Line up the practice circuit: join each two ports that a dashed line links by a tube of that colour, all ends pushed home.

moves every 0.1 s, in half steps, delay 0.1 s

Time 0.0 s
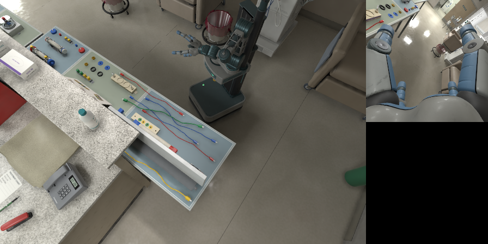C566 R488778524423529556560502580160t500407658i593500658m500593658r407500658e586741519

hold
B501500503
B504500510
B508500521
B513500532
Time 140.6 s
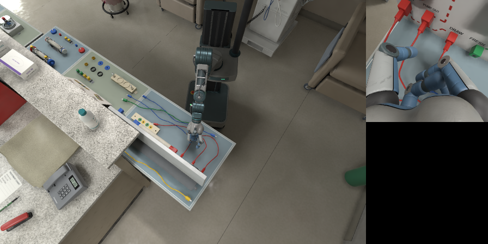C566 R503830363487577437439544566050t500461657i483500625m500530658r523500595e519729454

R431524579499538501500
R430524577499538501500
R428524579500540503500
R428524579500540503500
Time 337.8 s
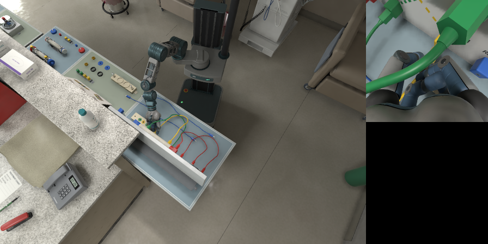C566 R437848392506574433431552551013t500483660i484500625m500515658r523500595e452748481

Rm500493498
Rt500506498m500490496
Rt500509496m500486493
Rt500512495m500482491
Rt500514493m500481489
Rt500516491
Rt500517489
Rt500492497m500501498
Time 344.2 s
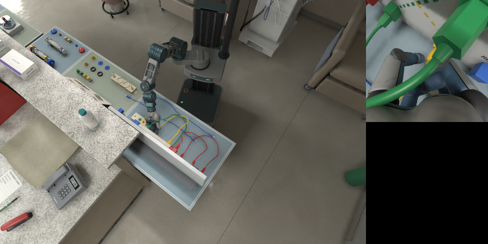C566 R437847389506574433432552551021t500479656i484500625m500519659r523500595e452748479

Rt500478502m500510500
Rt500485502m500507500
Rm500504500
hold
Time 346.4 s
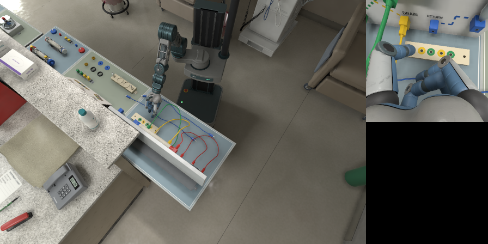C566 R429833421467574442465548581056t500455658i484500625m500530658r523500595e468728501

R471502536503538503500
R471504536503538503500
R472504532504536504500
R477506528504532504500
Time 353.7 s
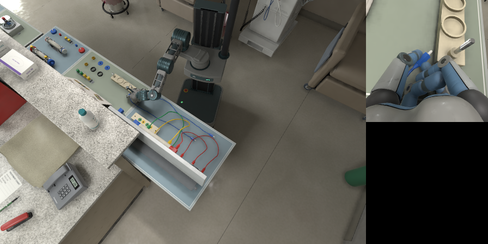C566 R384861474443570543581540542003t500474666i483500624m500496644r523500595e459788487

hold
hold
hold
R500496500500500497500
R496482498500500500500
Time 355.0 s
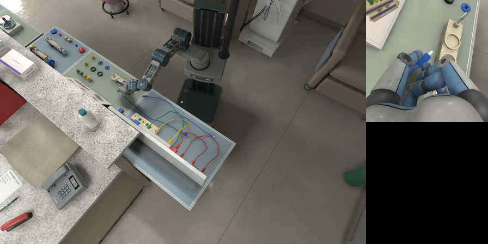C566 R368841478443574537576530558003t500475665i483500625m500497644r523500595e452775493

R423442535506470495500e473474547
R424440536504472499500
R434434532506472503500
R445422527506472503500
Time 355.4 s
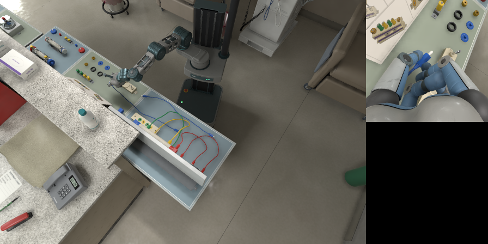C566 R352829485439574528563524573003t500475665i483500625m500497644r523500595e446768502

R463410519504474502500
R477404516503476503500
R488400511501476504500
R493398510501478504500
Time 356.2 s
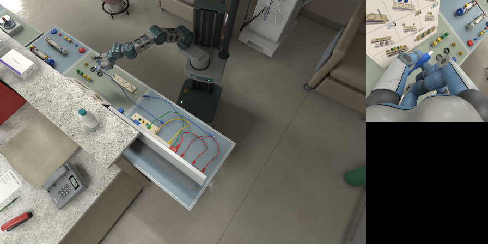C566 R344789490428569508533523592003t500475665i483500625m500497644r523500595e449749517

R494398508501478513500
R495404510502478514500
R497400506502476514500
R498398504502476517500
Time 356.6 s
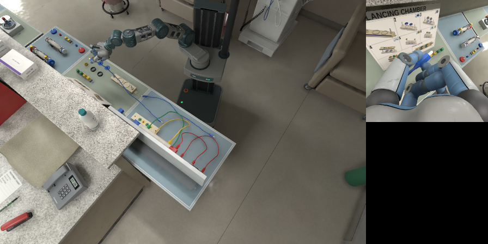C566 R342768491422563497515523596003t500475665i483500625m500497644r523500595e453743524

R503400494502476517500e516482526
R510402485502474520500e516486523
R515404478502474520500
R516402476501474521500
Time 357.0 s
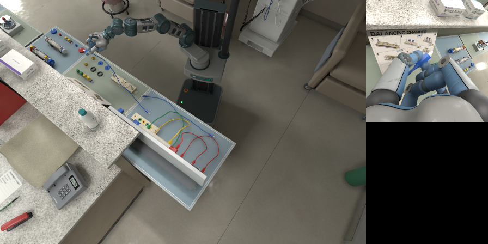C566 R343747489416552484495522597003t500475665i483500625m500497644r523500595e456738530

R518406472501474521500
R518408469502474523500
R519406471502476526500
R519406471501476527500e504496513
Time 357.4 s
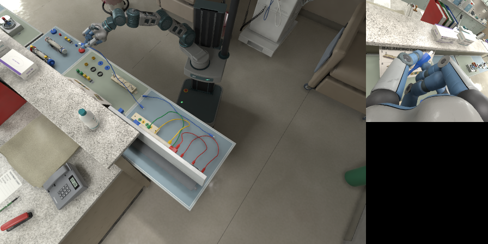C566 R347727483414539469474518595003t500475665i483500625m500497644r523500595e459735533

R519408468499478528500e498502507
R521410467499478528500e498500507
R527414458498478527500
R530420453498476527500
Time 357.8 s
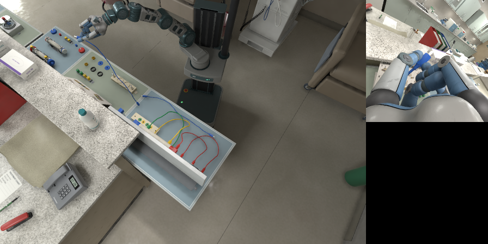C566 R351708476413522455456511589003t500475665i483500625m500497644r523500595e459734535

R534430443498474527500
R539438436498474524500
R540444435495476521500
R539450439494478520500
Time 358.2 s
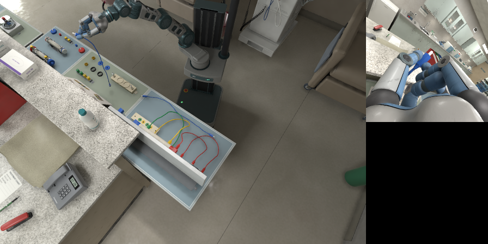C566 R359693463420507440440503580003t500475665i483500625m500497644r523500595e458733534

R530460450492482518500
R525466460494486514500
R518474469495490510500e488508487
R512482478497492508500
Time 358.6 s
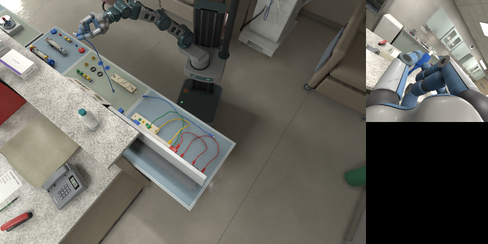C566 R366684453428495431431499572003t500475665i483500625m500497644r523500595e457733532

R505492490
hold
hold
hold
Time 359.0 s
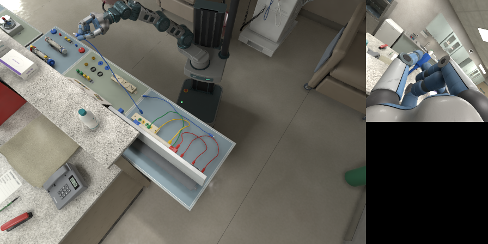C566 R367683451430492429429498571003t500475665i483500625m500497644r523500595e455734530

hold
hold
hold
hold
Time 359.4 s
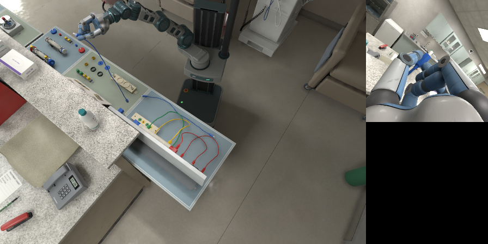C566 R367683451430493429429498571003t500475665i483500625m500497644r523500595e455734530

hold
hold
hold
hold
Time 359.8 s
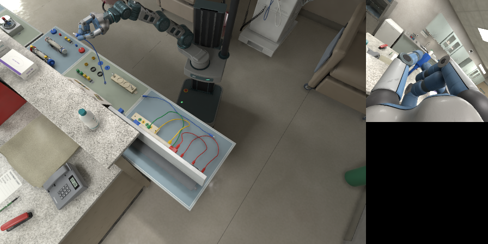C566 R367683451430493429429498571003t500475665i483500625m500497644r523500595e455734530

hold
hold
hold
hold
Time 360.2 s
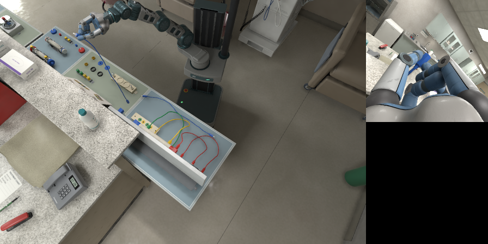C566 R367683451430493429429498571003t500475665i483500625m500497644r523500595e455734530

hold
hold
hold
hold
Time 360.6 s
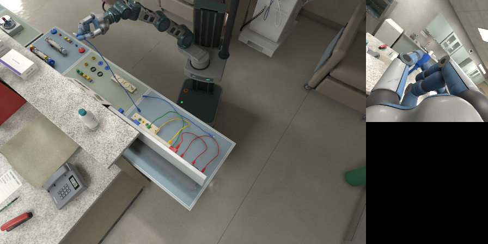C566 R367683451430493429429498571003t500475665i483500625m500497644r523500595e455734530

hold
hold
hold
hold
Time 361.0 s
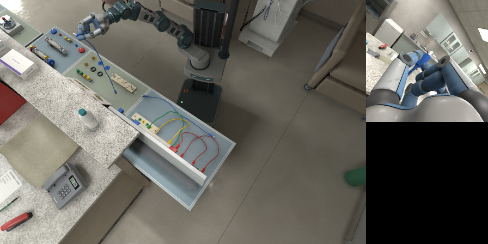C566 R367683451430493429429498571003t500475665i483500625m500497644r523500595e455734530

hold
hold
hold
hold
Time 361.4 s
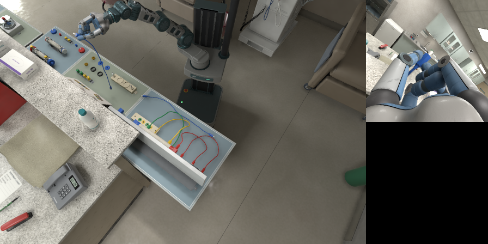C566 R367683451430493429429498571003t500475665i483500625m500497644r523500595e455734530

hold
hold
hold
hold
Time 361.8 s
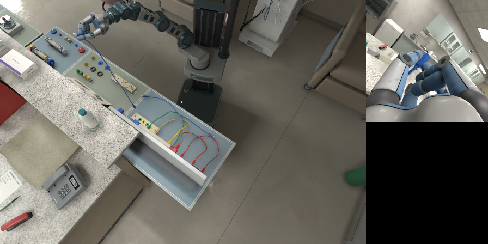C566 R367683451430493429429498571003t500475665i483500625m500497644r523500595e455734530

hold
hold
hold
hold
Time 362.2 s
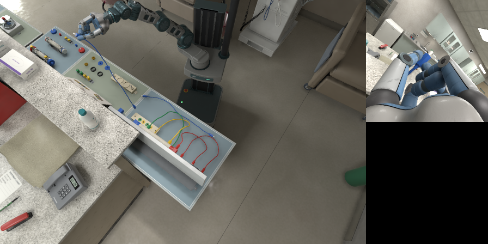C566 R367683451430493429429498571003t500475665i483500625m500497644r523500595e455734530

hold
hold
hold
hold
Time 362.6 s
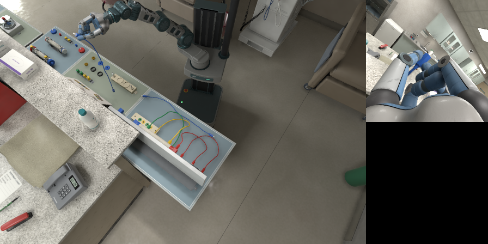C566 R367683451430493429429498571003t500475665i483500625m500497644r523500595e455734530

hold
hold
hold
hold
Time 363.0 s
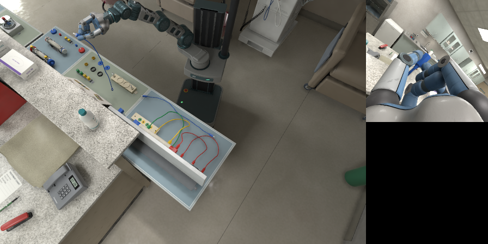C566 R367683451430493429429498571003t500475665i483500625m500497644r523500595e455734530

hold
hold
hold
hold
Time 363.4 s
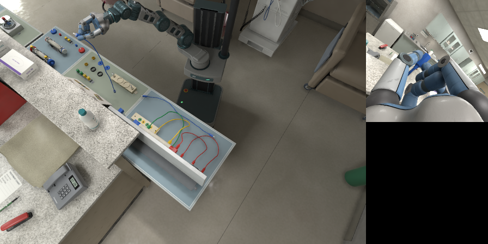C566 R367683451430493429429498571003t500475665i483500625m500497644r523500595e455734530

hold
hold
hold
hold
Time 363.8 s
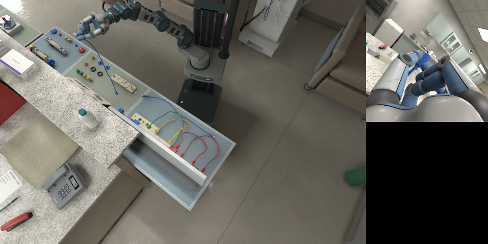C566 R367683451430493429429498571003t500475665i483500625m500497644r523500595e455734530

hold
hold
hold
hold
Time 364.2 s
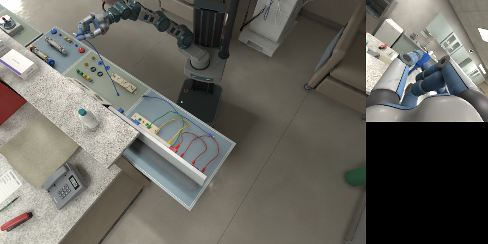C566 R367683451430493429429498571003t500475665i483500625m500497644r523500595e455734530

hold
hold
hold
hold
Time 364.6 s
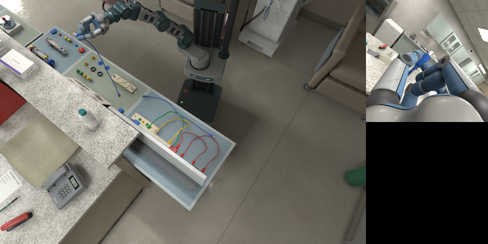C566 R367683451430493429429498571003t500475665i483500625m500497644r523500595e455734530

hold
hold
hold
hold
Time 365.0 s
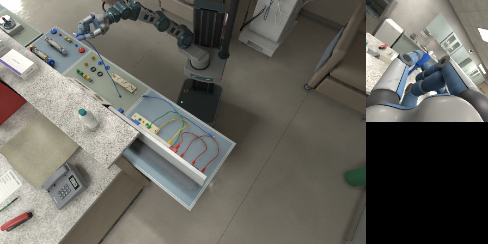C566 R367683451430493429429498571003t500475665i483500625m500497644r523500595e455734530

hold
hold
hold
hold
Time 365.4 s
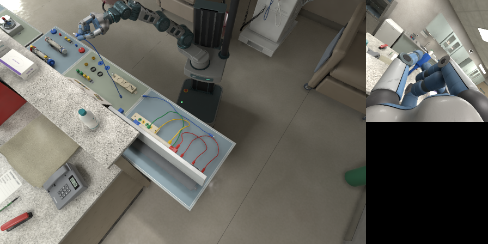C566 R367683451430493429429498571003t500475665i483500625m500497644r523500595e455734530

hold
hold
hold
hold
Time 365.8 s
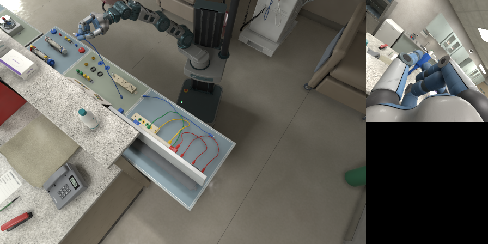C566 R367683451430493429429498571003t500475665i483500625m500497644r523500595e455734530

hold
hold
hold
hold
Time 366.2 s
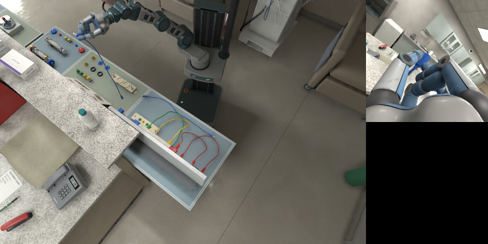C566 R367683451430493429429498571003t500475665i483500625m500497644r523500595e455734530

hold
hold
hold
hold
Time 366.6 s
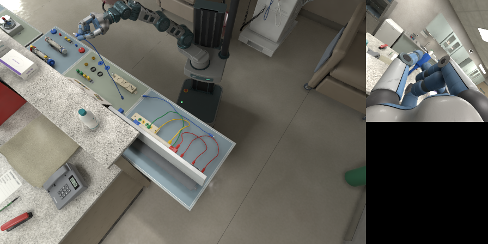C566 R367683451430493429429498571003t500475665i483500625m500497644r523500595e455734530

hold
hold
hold
hold
